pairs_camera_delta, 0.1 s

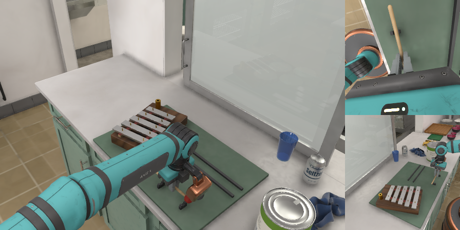R 4 235 1037, -8 73 68, 75 -40 53, 7. Camera 865, 1 -81 -59

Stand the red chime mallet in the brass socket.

position x=-5 y=-55 z=+8 rotation rx=-5.0 ry=+2.4 rz=-8.5 grip=-7
